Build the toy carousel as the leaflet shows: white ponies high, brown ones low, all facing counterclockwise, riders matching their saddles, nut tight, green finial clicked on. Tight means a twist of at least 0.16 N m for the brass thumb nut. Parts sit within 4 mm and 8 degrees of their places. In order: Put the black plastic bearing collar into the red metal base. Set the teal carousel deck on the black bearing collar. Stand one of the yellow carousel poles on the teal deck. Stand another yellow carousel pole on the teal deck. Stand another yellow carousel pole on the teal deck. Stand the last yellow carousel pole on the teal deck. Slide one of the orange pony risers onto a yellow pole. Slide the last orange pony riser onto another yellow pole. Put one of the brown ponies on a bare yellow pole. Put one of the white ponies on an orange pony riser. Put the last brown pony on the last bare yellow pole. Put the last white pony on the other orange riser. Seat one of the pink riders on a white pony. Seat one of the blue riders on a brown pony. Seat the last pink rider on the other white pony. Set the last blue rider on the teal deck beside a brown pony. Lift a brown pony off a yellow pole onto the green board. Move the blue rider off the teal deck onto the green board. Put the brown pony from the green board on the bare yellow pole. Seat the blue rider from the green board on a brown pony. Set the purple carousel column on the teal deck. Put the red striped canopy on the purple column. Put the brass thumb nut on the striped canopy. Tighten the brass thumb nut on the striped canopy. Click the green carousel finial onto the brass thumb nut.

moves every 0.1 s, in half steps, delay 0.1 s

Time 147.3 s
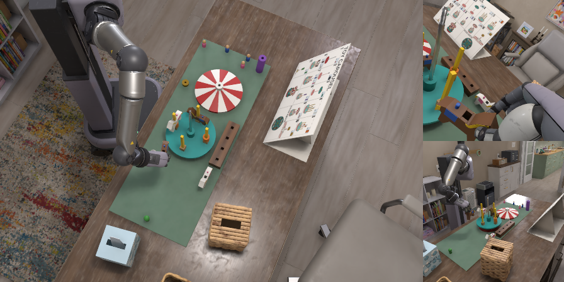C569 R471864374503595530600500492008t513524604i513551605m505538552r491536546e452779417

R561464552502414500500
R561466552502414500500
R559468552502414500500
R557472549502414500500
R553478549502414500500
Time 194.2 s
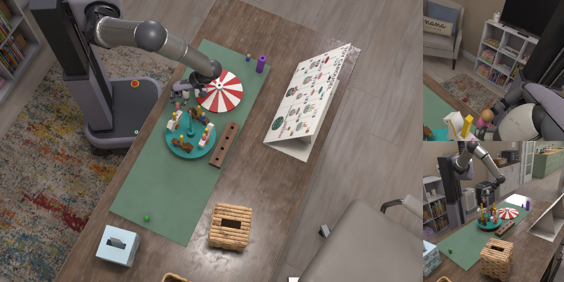C569 R481866423484587453405500532007t513524605i513550605m505538553r492536547e465775435

R498542500
hold
hold
hold
hold
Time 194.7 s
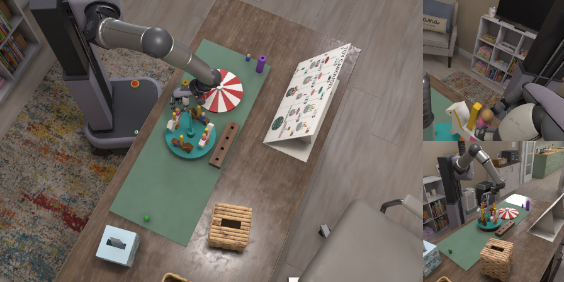C569 R481874422483587453406500534007t513524605i513550605m505538553r492536547e469780434

R500502504
R498502504
R496504506
R496508506
R496510504
R498512504
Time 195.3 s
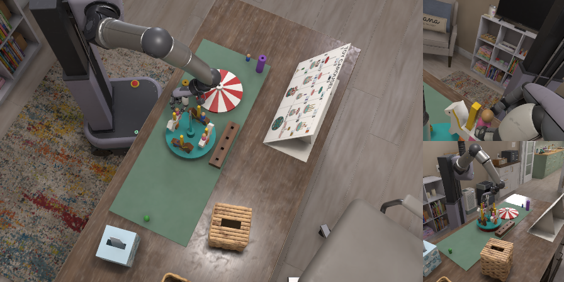C569 R481875423483587453406500534007t513524605i513550605m505538553r492536547e469780434

R498514502
R498516502
R498516502
R500516502
R500514502
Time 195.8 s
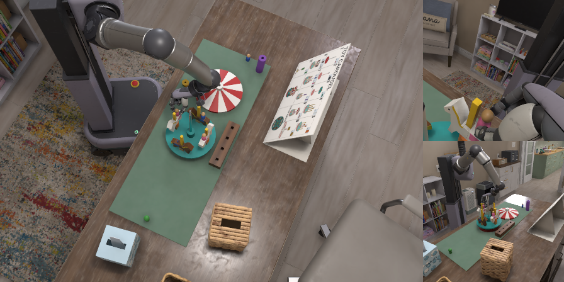C569 R480877423483587453406500534007t513524605i513550605m505538553r492536547e470781434

R500514502
hold
hold
hold
hold
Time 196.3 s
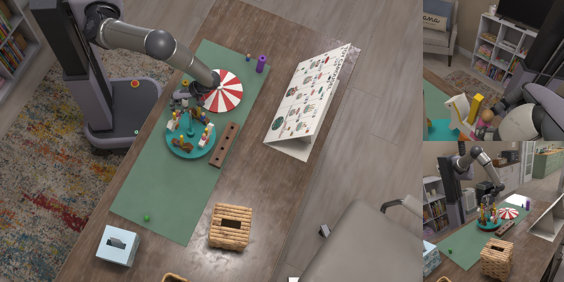C569 R480879423483587453406500534007t513524605i513550605m505538553r492536547e471783434

Rt501506498i501495498
R500500502t500501500i500499500
R500498502t500498500i500501500
R500492502t500497500i500502500
R498470502t500496500i500503500
R500448504500498500500t500493500i499510500m500500502r500499502
R511438517500488500500t500490500i500514500m500499506r500499504
R524442533500474500500t500493500i500511500m500499504r500498505
